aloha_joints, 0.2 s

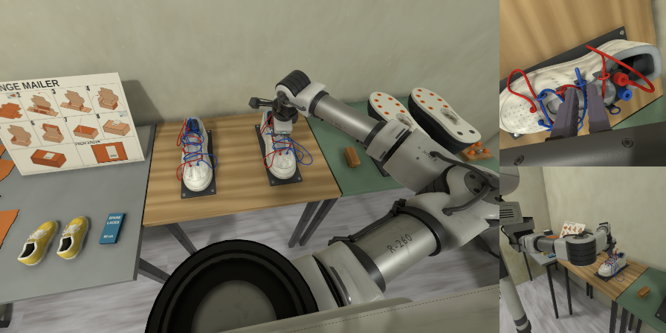R joints 81 93 -90 113 -99 71 -48, 738 -181 128, 37 1 -93, 92 -13 37, 12. Torso joints 619. Base. Head -9 54. Camera 242 -12 621, 59 -10 -80, -16 -99 0
[1.405, 1.621, -1.562, 1.980, -1.731, 1.238, -0.830, 0.11, 0.619, 0.000, 0.000, 0.000, -0.164, 0.934]

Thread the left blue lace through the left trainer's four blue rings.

[1.406, 1.621, -1.562, 1.980, -1.730, 1.238, -0.830, 0.11, 0.619, 0.000, 0.000, 0.000, -0.164, 0.934]
